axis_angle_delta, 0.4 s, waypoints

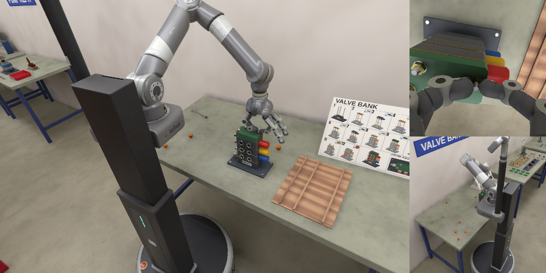R 342 -343 208, 0 0 -100, 3 -100 0, 6, tips 0 -17 158, 30 109 168, 0 12 161, -30 109 168. Base. Camera -505 -676 860, 65 49 -59, 53 -84 -12

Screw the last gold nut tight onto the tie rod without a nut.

position: 0.0 0.0 -0.1; rotation: 0.23 0.07 0.97 0.2; gripper: 1.3; thumb: 0.0 -0.4 0.0; index: 0.0 0.1 0.0; middle: 0.0 0.4 0.0; ring: 0.0 0.1 0.0
base: 0.0 0.0 0.0
